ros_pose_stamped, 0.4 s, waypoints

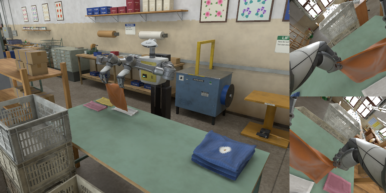R 655 -63 1106, 1 0 -100, 100 0 1, 0, tips 17 40 135, 25 55 136, 4 52 135, -11 51 131. L 657 144 1105, 1 0 -100, -100 0 -1, 0, tips 17 -42 135, 26 -54 136, 4 -52 136, -11 -51 131. Base. Camera 1797 1389 1600, -71 -62 -33, -65 76 -1
right_pose: {position: {x: 0.6553, y: -0.0632, z: 1.1060}, orientation: {x: 0.706, y: 0.708, z: 0.002, w: 0.001}}
right_gripper: {position: 0.0000}
right_thumb: {thumb_x: 0.0168, thumb_y: 0.0401, thumb_z: 0.1347}
right_index: {index_x: 0.0248, index_y: 0.0553, index_z: 0.1361}
right_middle: {middle_x: 0.0035, middle_y: 0.0523, middle_z: 0.1353}
right_ring: {ring_x: -0.0112, ring_y: 0.0507, ring_z: 0.1313}
left_pose: {position: {x: 0.6567, y: 0.1444, z: 1.1054}, orientation: {x: -0.707, y: 0.708, z: -0.002, w: 0.003}}
left_gripper: {position: 0.0000}
left_thumb: {thumb_x: 0.0170, thumb_y: -0.0416, thumb_z: 0.1351}
left_index: {index_x: 0.0263, index_y: -0.0544, index_z: 0.1358}
left_middle: {middle_x: 0.0037, middle_y: -0.0521, middle_z: 0.1359}
left_ring: {ring_x: -0.0111, ring_y: -0.0508, ring_z: 0.1315}
base: {forward: 0.0000, left: 0.0000, turn_left: 0.000}

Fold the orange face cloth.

right_pose: {position: {x: 0.6616, y: -0.0608, z: 1.1024}, orientation: {x: 0.706, y: 0.708, z: 0.000, w: 0.001}}
right_gripper: {position: 0.0002}
right_thumb: {thumb_x: 0.0207, thumb_y: 0.0725, thumb_z: 0.1193}
right_index: {index_x: 0.0198, index_y: 0.0347, index_z: 0.1266}
right_middle: {middle_x: 0.0052, middle_y: 0.0434, middle_z: 0.1299}
right_ring: {ring_x: -0.0112, ring_y: 0.0520, ring_z: 0.1318}
left_pose: {position: {x: 0.6630, y: 0.1467, z: 1.1013}, orientation: {x: -0.706, y: 0.708, z: -0.001, w: 0.000}}
left_thumb: {thumb_x: 0.0216, thumb_y: -0.0758, thumb_z: 0.1194}
left_index: {index_x: 0.0203, index_y: -0.0356, index_z: 0.1274}
left_middle: {middle_x: 0.0053, middle_y: -0.0419, middle_z: 0.1303}
left_ring: {ring_x: -0.0110, ring_y: -0.0517, ring_z: 0.1316}
base: {forward: -0.0039, left: -0.0019, turn_left: 0.000}
